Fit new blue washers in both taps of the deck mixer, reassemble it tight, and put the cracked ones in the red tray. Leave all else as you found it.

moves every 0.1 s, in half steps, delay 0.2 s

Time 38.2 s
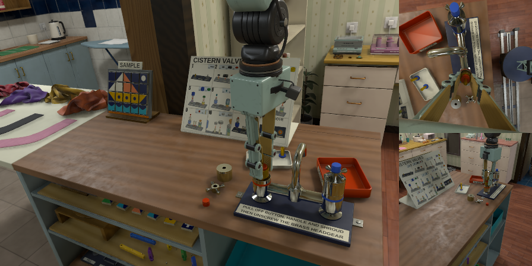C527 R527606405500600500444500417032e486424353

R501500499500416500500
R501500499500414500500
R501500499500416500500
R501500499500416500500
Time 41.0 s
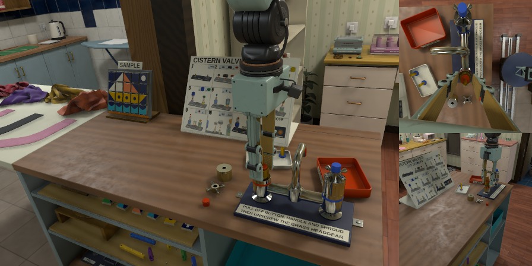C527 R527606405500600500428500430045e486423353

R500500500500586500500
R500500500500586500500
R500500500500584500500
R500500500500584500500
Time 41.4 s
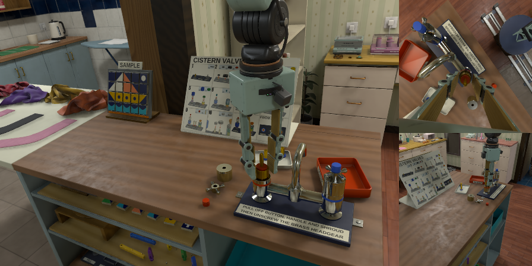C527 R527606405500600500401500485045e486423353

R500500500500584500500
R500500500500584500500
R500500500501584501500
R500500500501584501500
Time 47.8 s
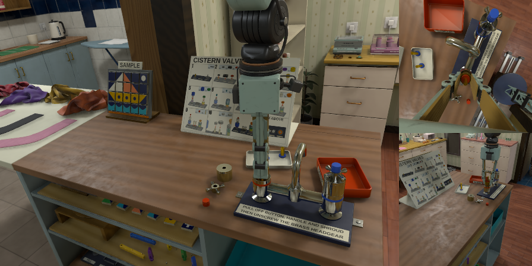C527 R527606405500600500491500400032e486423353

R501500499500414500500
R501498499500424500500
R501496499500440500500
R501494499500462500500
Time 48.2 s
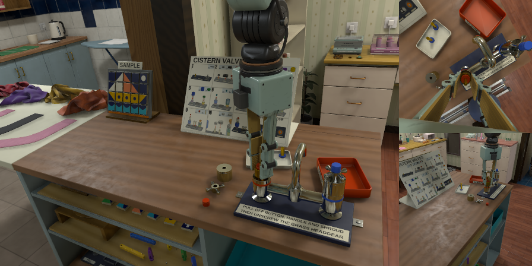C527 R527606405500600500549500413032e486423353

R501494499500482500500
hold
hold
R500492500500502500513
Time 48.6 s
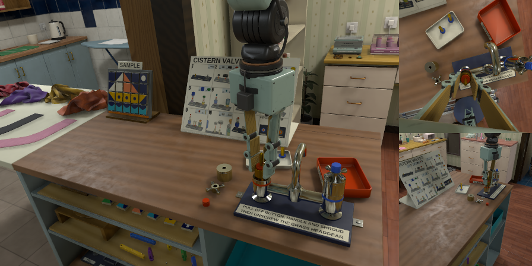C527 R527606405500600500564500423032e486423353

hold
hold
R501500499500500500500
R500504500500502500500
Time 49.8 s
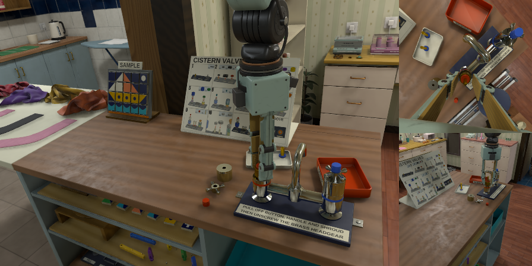C527 R527605405500600500501500400046e486423353

R500500500500584500500
R500500500500584500500
R500500500500584500500
R500500500500586500500
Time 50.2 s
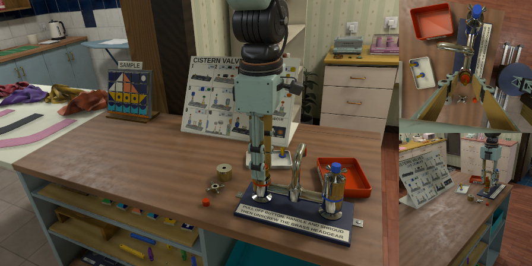C527 R527605405500600500443500418046e486423353

R500500500500584500500
R500500500500584500500
R500500500500584500500
R500500500501584501500
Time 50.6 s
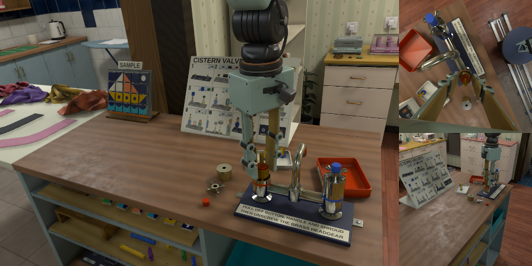C527 R527605405500600500406500467046e486423353

R500500500501584501500
R500500500500584500500
R500500500499586501500
R500500500499584501500
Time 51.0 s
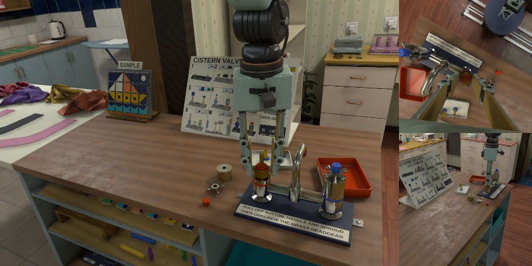C527 R527605405500600500404500528046e486423353

R500500500500584500500
R500500500500584500500
R500500500500586500500
R500500500500586500500
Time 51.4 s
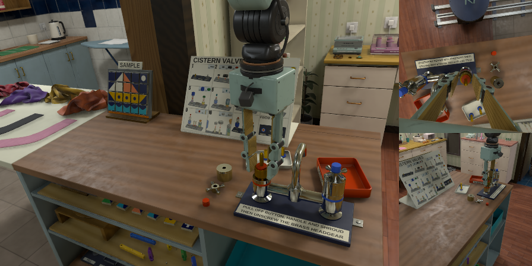C527 R527605405500600500438500578046e486423353

R500500500500584500500
R500500500500584500500
R500500500500584500500
R500500500500584500500
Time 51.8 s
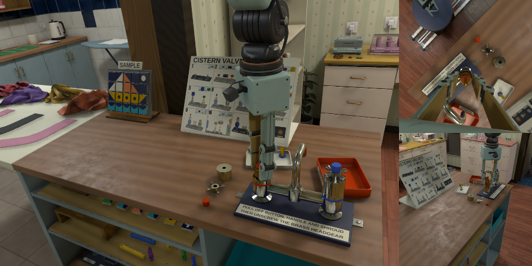C527 R527605405500600500495500600046e486423353

R500500500500584500500
R500500500500584500500
R500500500500584500500
R500500500500584500500
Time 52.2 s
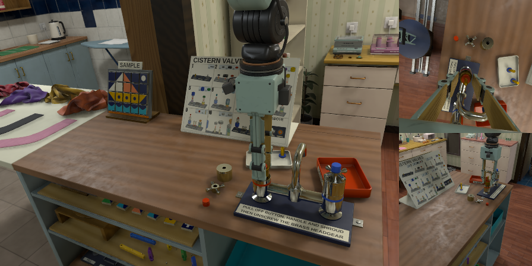C527 R527605405500600500554500584046e486423353

R500500500500584500500
R500500500500584500500
R500498500500584500500
R500500500500578500500
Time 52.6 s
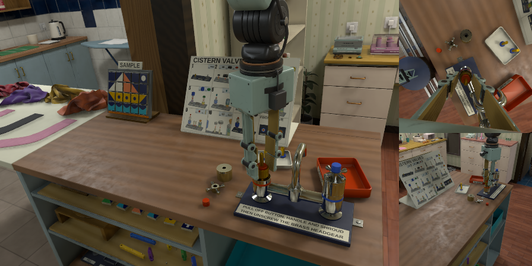C527 R527605405500600500593500537046e486423353

R500500500500562500500
R500500500500542500500
hold
R500500500500504500500
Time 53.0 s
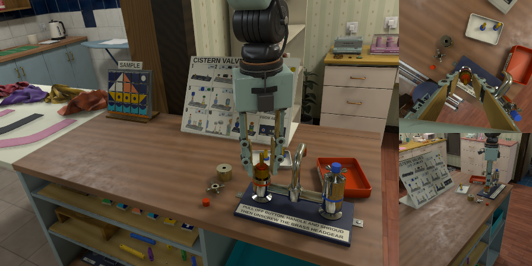C527 R527605405500600500600500492046e486423353

R500500500500500500478
hold
hold
hold
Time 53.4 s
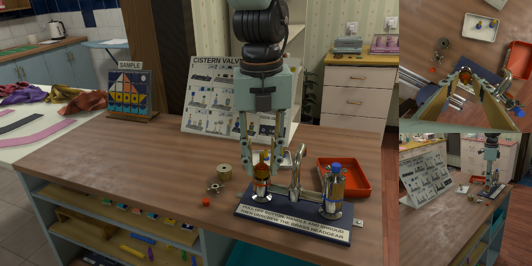C527 R527605405500600500599500490033e486423353

R500500500500498500490
R500500500500486500490
R500500500500470500500
R500500500500448500500
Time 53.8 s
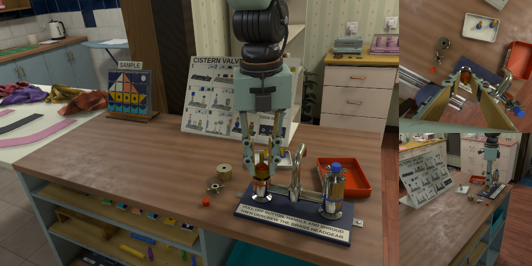C527 R527605405500600500600500494032e486423353

R500500500500428500500
R500500500500418500500
R500500500500416500500
R500500500500416500500
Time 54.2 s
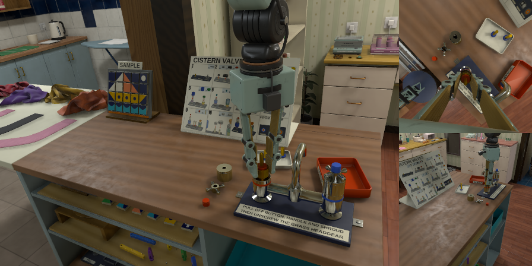C527 R527605405500600500592500540032e486423353

R500500500500416500500
R499500499500416500500
R499500499500416500500
R499500499500416500500
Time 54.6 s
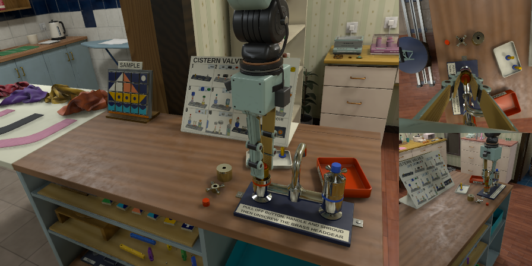C527 R528605405500600500552500586032e486423353

R499500499500418500500
R499498499500430500500
R499496499500448500500
R499494499500470500500
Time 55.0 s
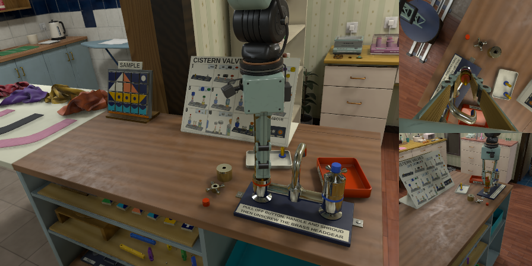C527 R528605405500600500497500600032e486423353

hold
hold
R499494499500484500500
R499494499500466500500
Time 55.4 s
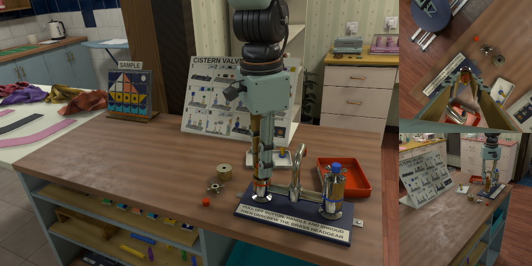C527 R528605405500600500483500599032e486423353

R497494497500444500500
R497494497500426500500
R497494497500418500500
R497494497500416500500
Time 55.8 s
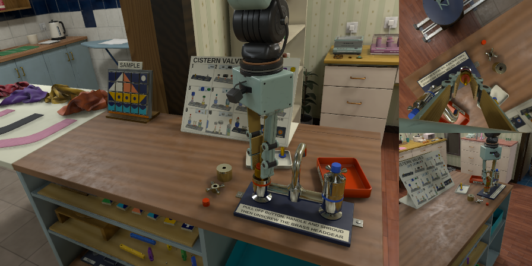C527 R528605405500600500448500585032e486423353

R497494497500416500500
R498494496500416500500
R498494496500416500500
R498494496500416500500
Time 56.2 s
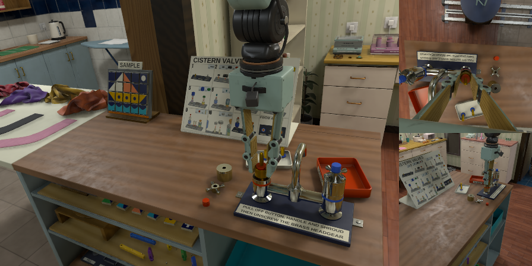C527 R527605405500600500408500540032e486423353

R498494496500416500500
R500494497500418500500
R500494497500434500500
R500492497500454500500
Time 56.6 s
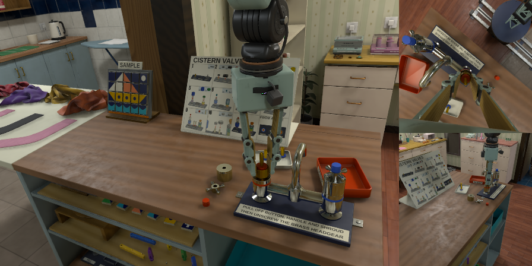C527 R527605405500600500402500480032e486423353

R500492497500476500500
hold
hold
R500494497500484500500
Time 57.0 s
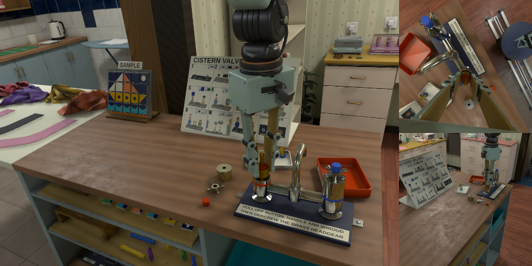C527 R527605405500600500409500459032e486423353

R500494497500464500500
R500494497500442500500
R501494496500426500500
R501494499500418500500
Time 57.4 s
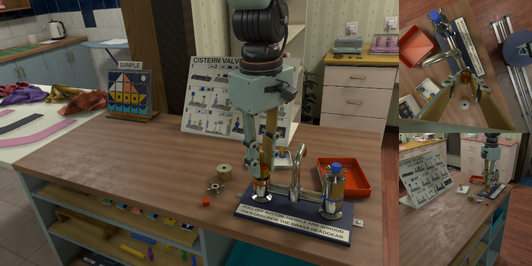C527 R527605405500600500421500438032e486423353

R501498499500418500500
R500500500500418500500
R500500500500416500500
R500500500500416500500
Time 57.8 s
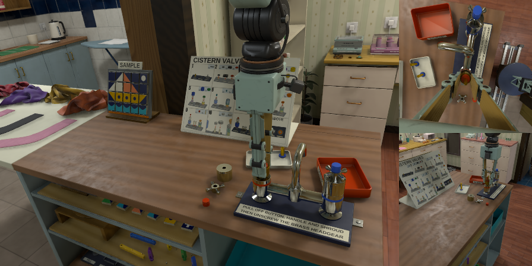C527 R527604405500600500470500405032e486423352

R500500500500416500500
R500498500501416499500
R500502500501420499500
R501500499500434500500
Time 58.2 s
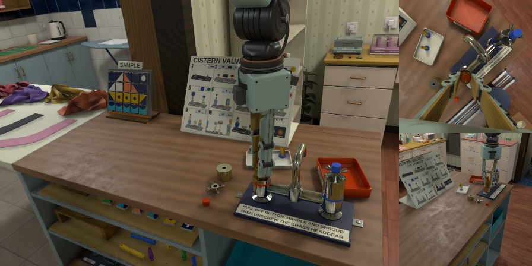C527 R527604405500600501531501405033e486422352

R500500500499452499500
R500500500499474499500
hold
hold
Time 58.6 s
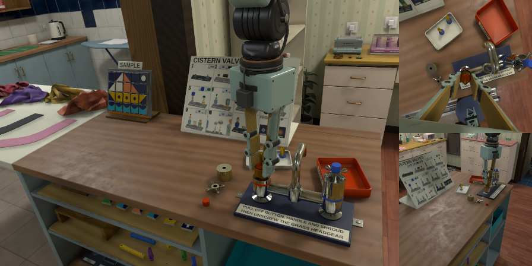C527 R527604405500600500563500423033e485422352

R500490500500512500500
R500476500500528500500
R500454500500548500500
R499440501500566500500
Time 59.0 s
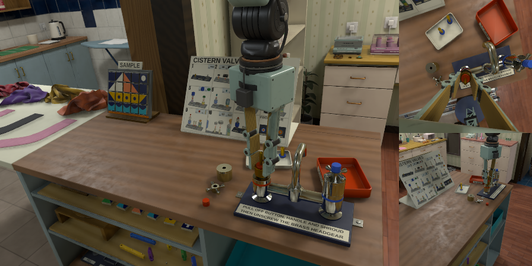C527 R527602405500600500556500417033e485421351

R490442505499574501500
R481458509499578501500
R469480518499578501500
R458492524500576500500
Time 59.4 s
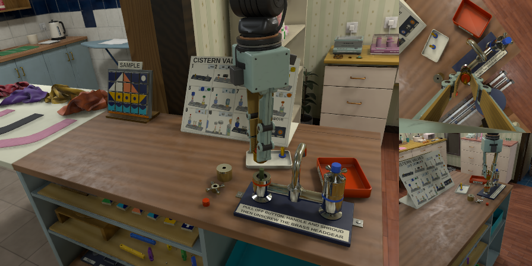C527 R525591406500600500508500400033e479415347

R450500527500574500500
R442500528501572501500
R439500530501572501500
R437498532500570503500
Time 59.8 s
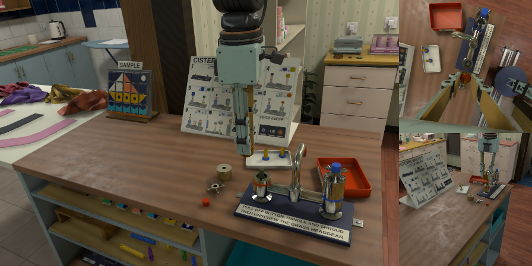C527 R515590411501600500455500411033e473414350

R440500532500570503500
R440504532500572503500
R439510530501572501500
R439530530501572501500
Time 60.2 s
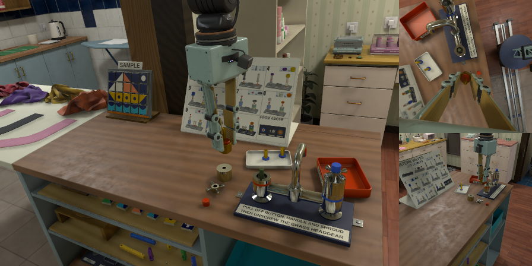C527 R502591417500600500416500445033e466414354

R437550532501572501500
R440572532501572501500
R443580529501574501500
R450588524501572501500
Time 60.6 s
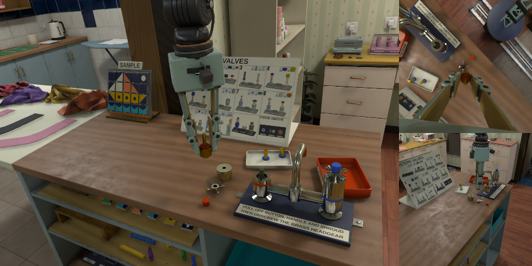C527 R490600424501600499400501495033e461419363

R458594521501566501500
R472584515503550503500
R485562508504530501500
R493538502
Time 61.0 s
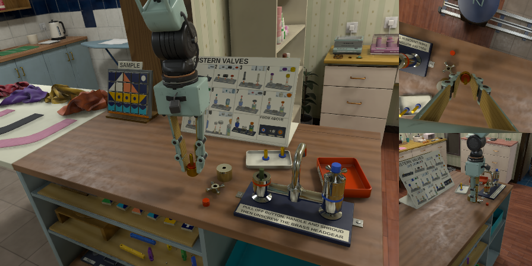C527 R481619429500600499408501540033e459431377

R497524500501504501500
R500514500
R501508499500500500500
R501508499
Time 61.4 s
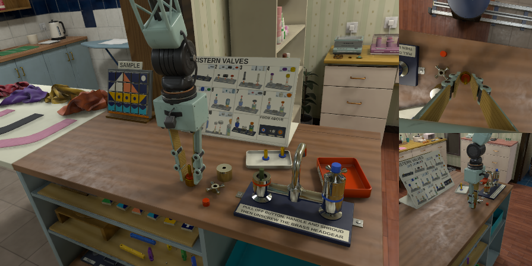C527 R480624429500600500411500546033e460435380

hold
hold
R501504499
R501500499
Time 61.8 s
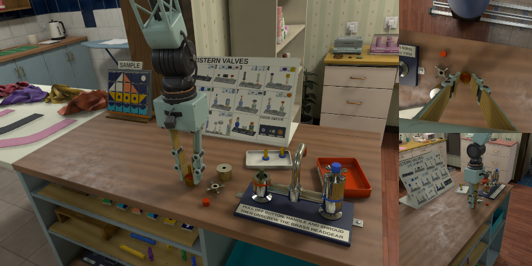C527 R480624429500600500411500546032e460435380

hold
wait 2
R500500500500500500518
hold
hold
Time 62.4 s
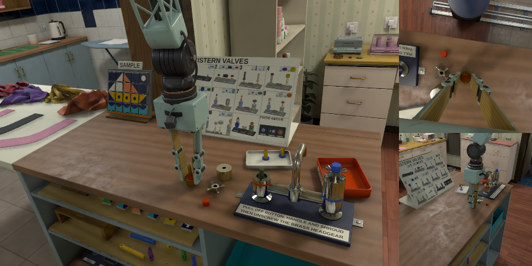C527 R480624429500600500411500545032e460434379

hold
hold
hold
R500492500
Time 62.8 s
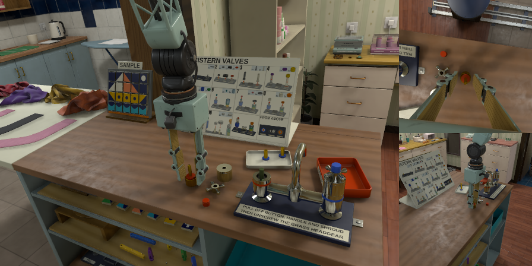C527 R480624429500600500411500545051e460434379

R500478500
R500454500
R500430500
R501412499500500500480
R504402498
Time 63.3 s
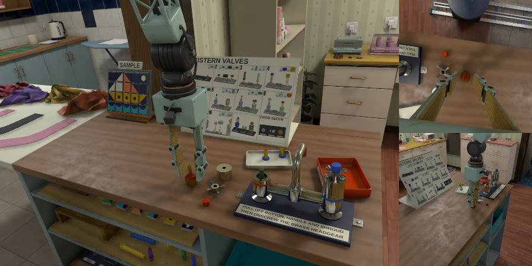C527 R480618429500600501411500545051e458428374

R515406492
R535418483
R561442470
R585470459
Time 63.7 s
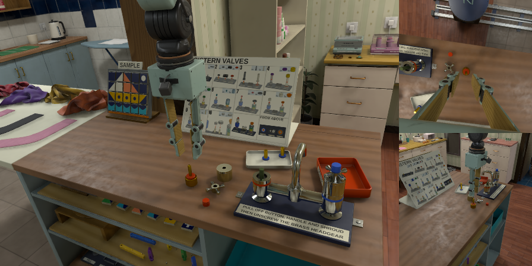C527 R482598428500600501411500545031e456416362

R597490451
R600500448497500500500
R601502447
R603502448
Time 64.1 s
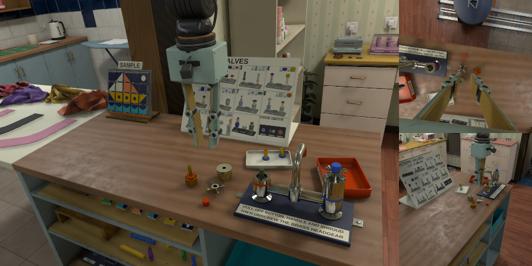C527 R499592419499600501411499545031e467414354

R597502451
R586502455
R564514467
R540530480
